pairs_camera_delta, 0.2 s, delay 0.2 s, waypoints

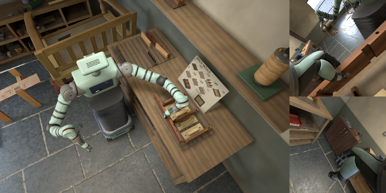R -409 360 1229, 0 50 87, 74 58 -33, 32, tips 13 17 104, 18 62 105, 3 62 105. L 175 150 1321, 0 50 87, 89 -39 22, 15, tips 12 -24 105, 18 -51 106, 3 -52 105. Base. Camera 1388, 0 -50 -87

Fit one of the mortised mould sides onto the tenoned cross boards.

R: position x=-1 y=-2 z=+0 rotation rx=-0.2 ry=-0.3 rz=-0.4 grip=-1 thumb thumb_x=+0 thumb_y=+0 thumb_z=+0 index index_x=+1 index_y=+1 index_z=+0 | L: position x=-1 y=-3 z=-2 rotation rx=-0.1 ry=-0.2 rz=-0.6 grip=-15 thumb thumb_x=+4 thumb_y=-20 thumb_z=-7 index index_x=-1 index_y=+15 index_z=-6 middle middle_x=+0 middle_y=+5 middle_z=-2 | base forward=+36 left=+0 turn_left=+0.0
